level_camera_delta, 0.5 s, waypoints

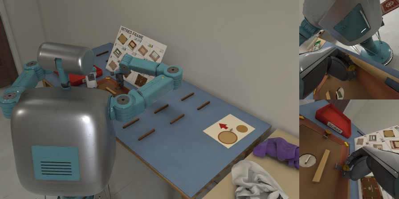R -166 921 1443, 0 100 0, -34 0 94, 20, tips 15 28 124, 24 64 125, 7 63 125. L -311 923 1306, 0 100 -1, -35 1 94, 20, tips 17 -29 124, 24 -63 125, 7 -64 126. Base. Camera 973, 0 58 81, 100 0 0

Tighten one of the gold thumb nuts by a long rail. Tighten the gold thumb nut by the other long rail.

R500498500499403500504t500499500i500503500m500503500 L500499500501403501505t500502500i500497500m500497500 B500500500
